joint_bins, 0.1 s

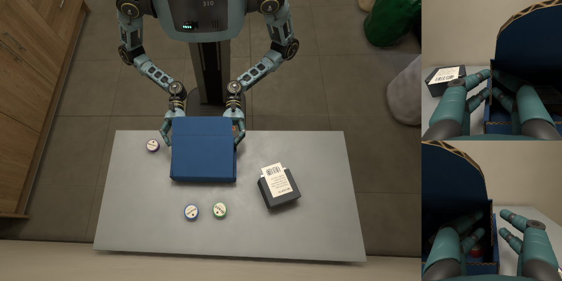R joints -4 25 -45 115 -69 -49 172, 497 -105 118, 100 1 -4, 1 -100 1, 26, tips 19 -21 130, 19 21 131, -19 21 131, -19 -20 131. L joints -7 26 -41 117 -70 -47 173, 495 124 119, 100 0 -3, 0 -100 -2, 0, tips 19 6 130, 19 -8 130, -19 -9 130, -19 6 131. Torso joints 702. Base. Camera 823 116 966, -36 -8 -93, -4 100 -7

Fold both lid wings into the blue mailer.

128 128 128 128 128 128 128 69 128 128 129 128 128 128 128 128 128 128 128 128 128 128 128 128 128 128 128 0 128 128 128 128 128 128 128 128 128 128 128 128 128 128 128 128
